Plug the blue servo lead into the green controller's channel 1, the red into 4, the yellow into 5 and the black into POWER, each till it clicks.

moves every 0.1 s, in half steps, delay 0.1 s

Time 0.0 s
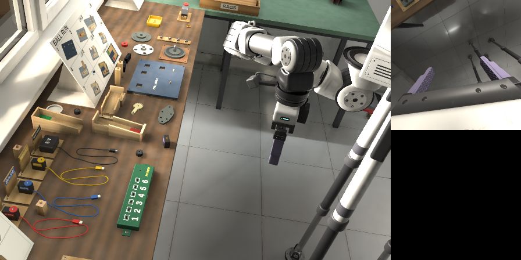C541 R564658424503600494529505596110e548638508

hold
B503499502
B510497506
B520494513
B531490520
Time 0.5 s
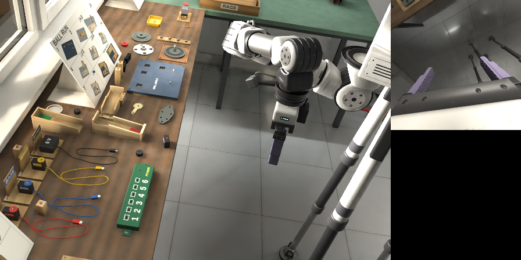C541 R563657424502600494528505596110e546638508

B540487526
B549485531
B556483536
B562481540
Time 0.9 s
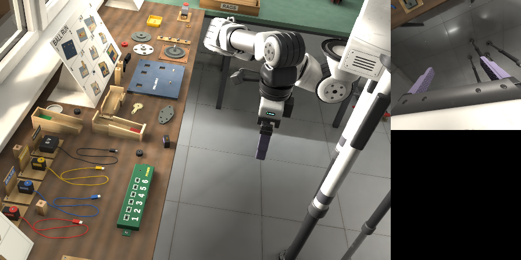C541 R553657428503600494519505598110e528638510

B566480542
B569480544
B570480544
B570480544
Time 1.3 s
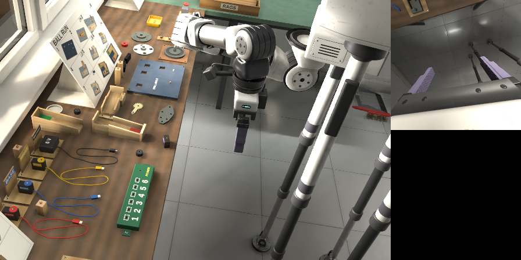C541 R541657432504600494509505599110e510638511

B567480543
B563481541
B556483537
B550485532
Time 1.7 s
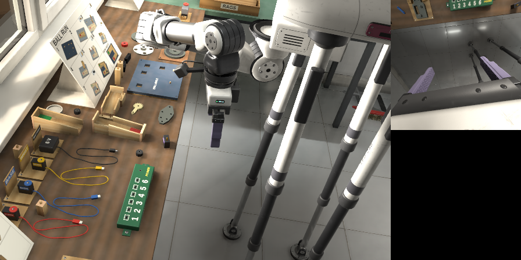C541 R526658435504600495497505600110e486638509

B541488526
B532490520
B522493514
B512496508
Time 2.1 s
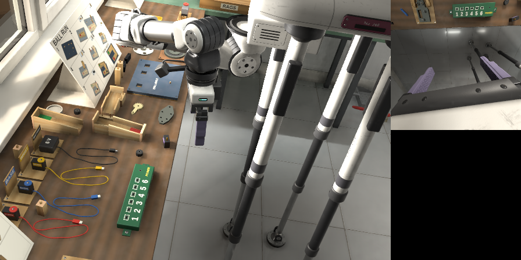C541 R517658435505600495490505599110e471638506

hold
hold
hold
hold
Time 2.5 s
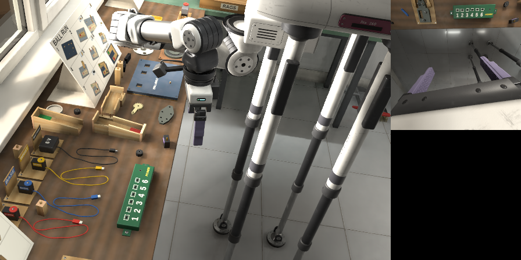C541 R517658435505600495489505599110e468638505

hold
hold
hold
R494506502500500498500e498498510
R484514505502498494485e493498524
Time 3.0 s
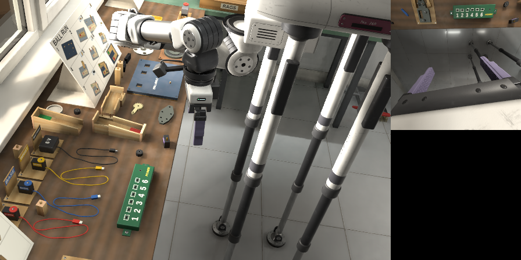C541 R516658435505600495489505599110e468638506

R459534516505496484500e483502555
R435556523507494476470e478506581
R414574530507492470500e478514591
R410582532508492468467e476546577
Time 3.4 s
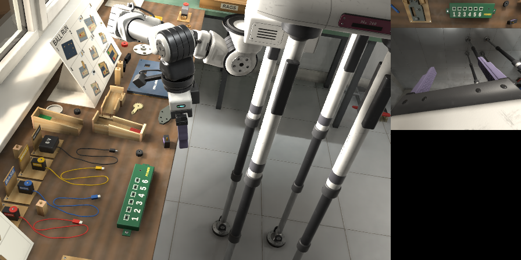C541 R505668439519598500486503599086e465639520

R412590532508492468500e481550559
R416596530509492470484e484558543
R420598530509492470500e487566527
R423600528509492472497e491562522
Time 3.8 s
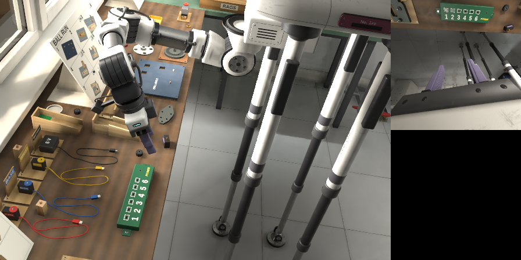C541 R490684445538592506481501598055e462647528

R425604528507492474500e495546514
R429604527507492476500e498534504
R433606525507494476500e497546488
R433608523507494476500e499542480
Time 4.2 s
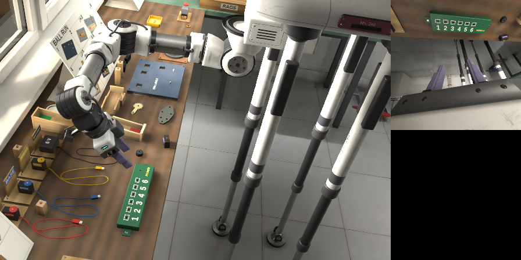C541 R474705450554583513476500597052e460658531

R435610523507494480500e501542470
R437610523505494484500e504556466
R443602521505496486500e508560464
R449592520502498490500
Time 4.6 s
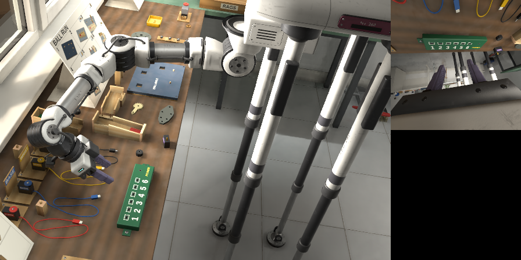C541 R461727455565574519472500596052e461668525

R465564512502498496500
R482536507
R494512502
R498504500500500500500
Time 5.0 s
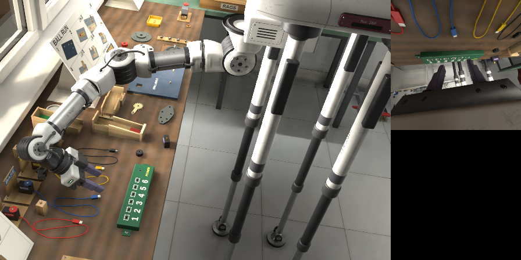C541 R455739457568571520471500596052e462677520

hold
hold
hold
hold
R496508500500498500475
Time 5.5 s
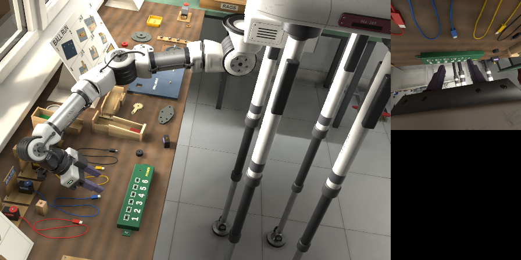C541 R455739457568571520471500596052e462677520

R492522502
R484548505500496500500
R476568507498494500500
R478572507498494500500
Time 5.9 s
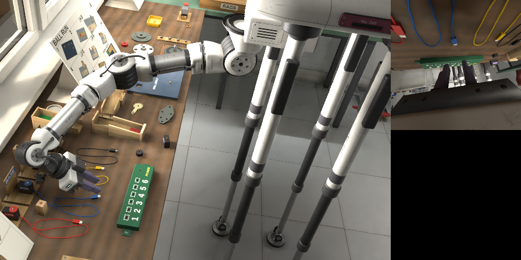C541 R453745458567571521469501595027e463679517

R486562503
R494542502
R496526500
R498514500
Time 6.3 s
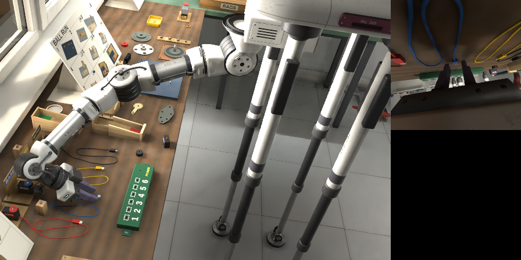C541 R450756459567571522468501595027e466686511

R500508500
hold
R500502500500500502473
hold
hold
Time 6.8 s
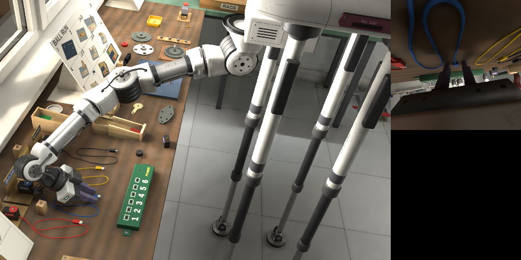C541 R450757458567571522467501595027e466687510

hold
hold
hold
hold
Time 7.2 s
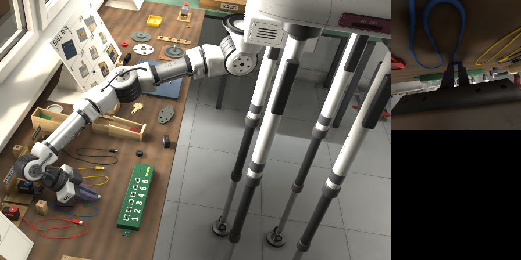C541 R450757458567571522467501595011e466686510

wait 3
R500498502500500502500
R502490500500502506500
R504470496497504514500
R508452492497506524500
R515446487496508538500
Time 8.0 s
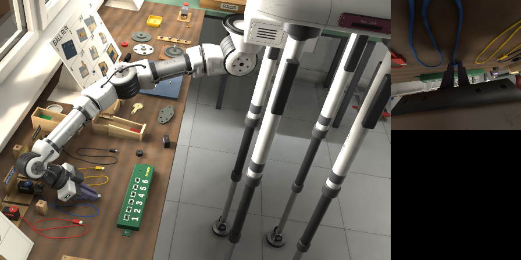C541 R450754458562576520469500595011e463681518

R523450481494510548500
R529456477493512554500e487422563
R531460477493512554500e492418544
R535462476493512554500e499418530
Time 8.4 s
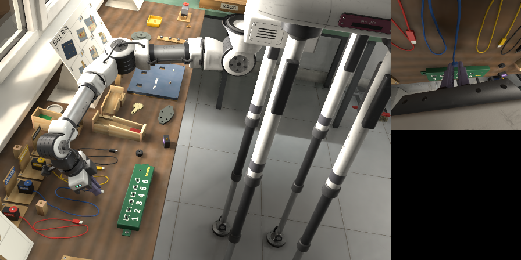C541 R454745455538591515476494597011e461670529

R535464476493512556500e502426508
R537472474493512556500e504432492
R537482474493512556500
R539494472493512556500
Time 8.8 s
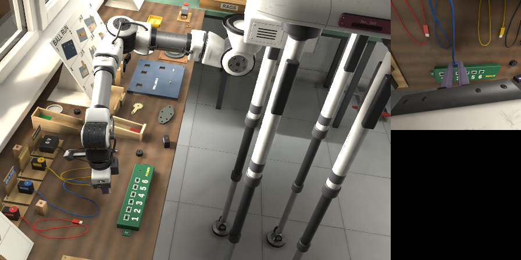C541 R461738450502600509487491599011e461655531

R541500470493512558500
R543504470491512558500
R541506470491512558500
R537512472492512552500
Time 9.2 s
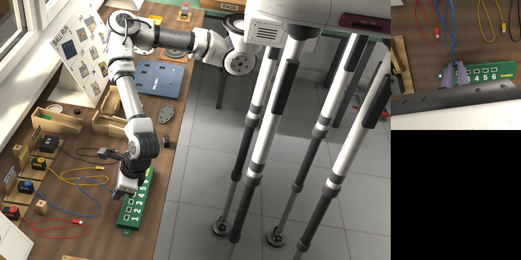C541 R470738444463593506499493600011e463646517

R533520476494512548500
R527530483494508538500
R521534489497506528500
R512528495497502516500
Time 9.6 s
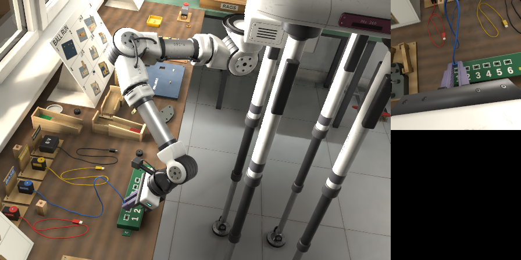C541 R477743439434575506508499600011e470651494

R506516496500502508500
R500506500
R500502500500500500500
hold
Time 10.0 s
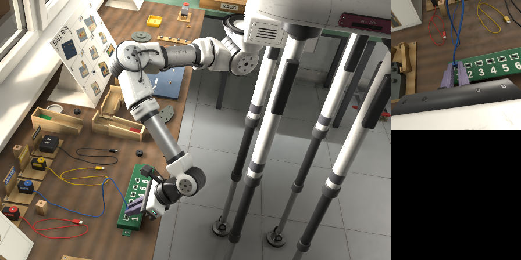C541 R478746438430571507510500599011e471653491

hold
hold
R500502498
R500506498
R500510498
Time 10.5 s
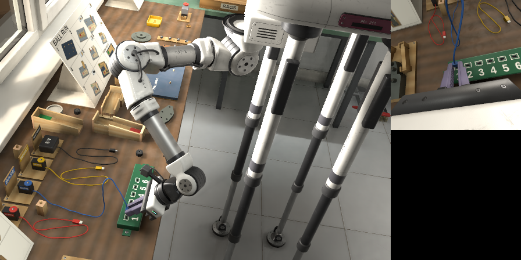C541 R478746438430571507510500600011e471653491

R500512500
R500512500
R500512500
R500510500
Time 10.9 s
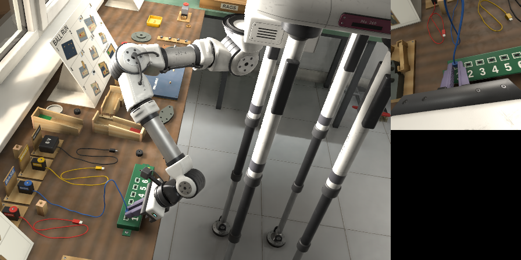C541 R478748438430571506510500600011e471655490

R500510500
R500510500
R500510500
R500512502
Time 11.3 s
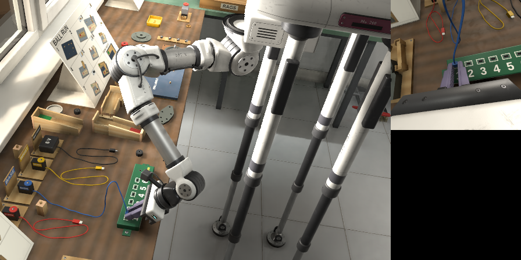C541 R478750438430571507510500600011e471656490

R500514500
R500514500
R500514500
hold
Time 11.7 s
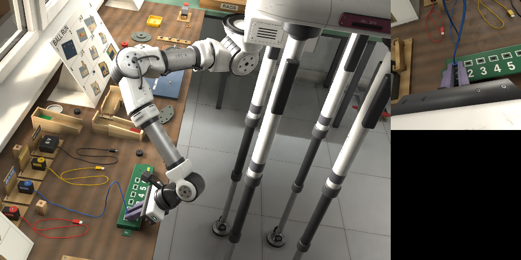C541 R478751438430571507510500600011e471657489

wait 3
R500502498
R500500498
hold
hold
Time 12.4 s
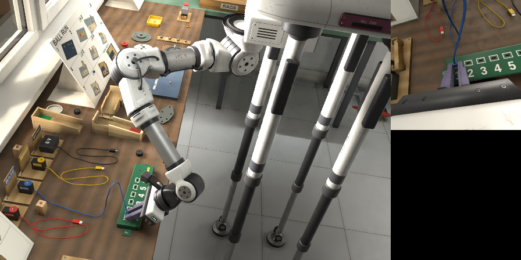C541 R478752438430571507510500600011e471657489

hold
R500498498500500500515
R500498498500500500509
hold
hold
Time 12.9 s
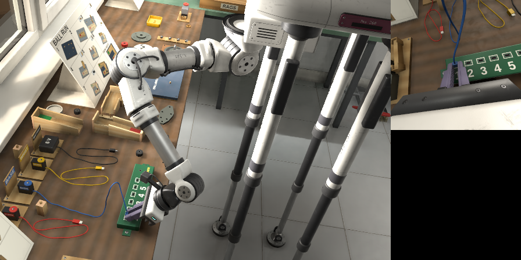C541 R478752438430571507510500599011e471657489

hold
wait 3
R504496500498500498500
R508486500498500494500
R520462499499500484500
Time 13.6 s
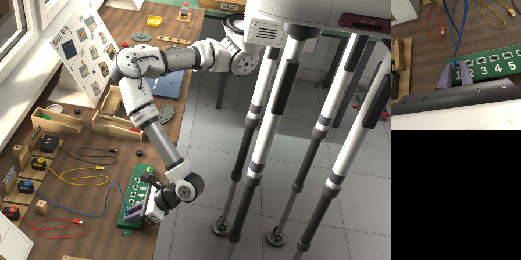C541 R479751438431572506510501600020e471656490

R526440495497500472500
R520430491496502458500
R503434488495502448504
R483442485493502442500
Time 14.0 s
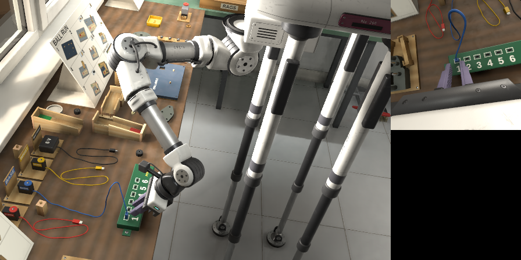C541 R483741437444583505510501599020e468650498

R461450486493502440506e471508601
R426470488493502440500e473536595
R394488493493502442507e478558579
R372504496493502446500
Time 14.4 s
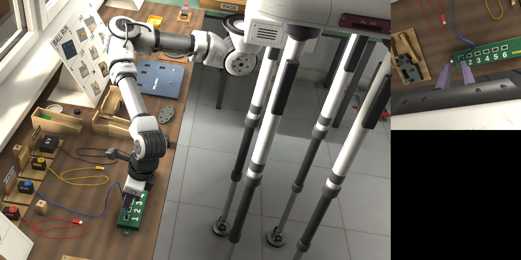C541 R475731435482598501511501599026e462650518

R366514498495500446509
R382532498495500446500
R406550497493500446508
R440570499494500450500
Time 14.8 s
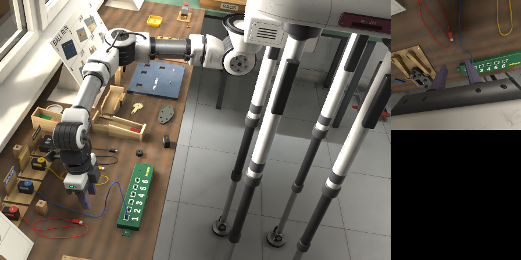C541 R449733434520598496513501599042e461664522

R464582500494500454500
R484568499496500466500
R494542500499500480500
R498516500500500492500
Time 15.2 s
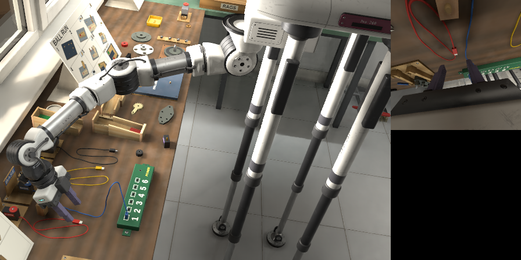C541 R440747434551586492513502599050e465680509

R500504500500500498505
hold
hold
R500500500
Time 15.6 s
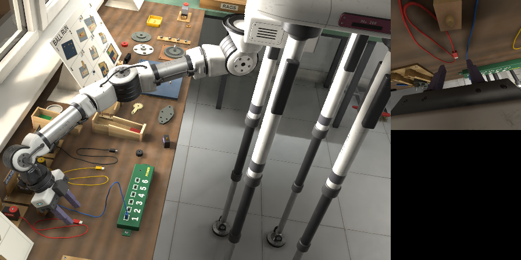C541 R440749434554583492513501599051e466682505

R500500500500500500497
hold
hold
R500500500500500500507
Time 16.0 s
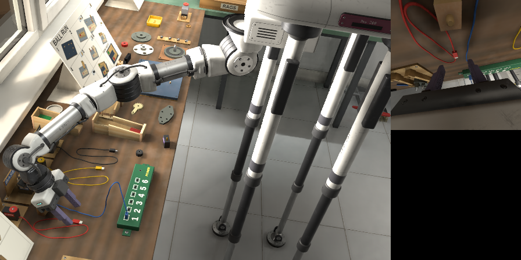C541 R440749434554584492513501599052e466682505

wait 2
R500508500500500500475
R502516502500502502500
R504528502
R502534502500502500500
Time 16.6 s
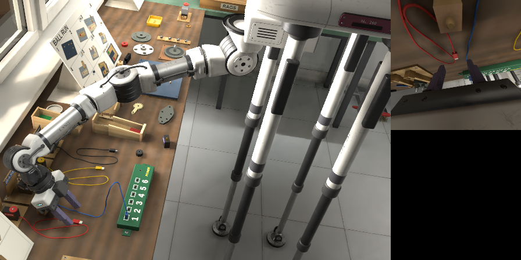C541 R440750434554584491514501599052e466683506

R502532502
R500522502
R500510500
R500504500
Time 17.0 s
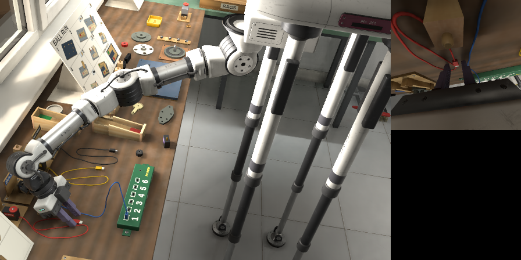C541 R440756435554584491515501599027e467686505

R500502500
R500502500500500500473
R500500500
R500500500
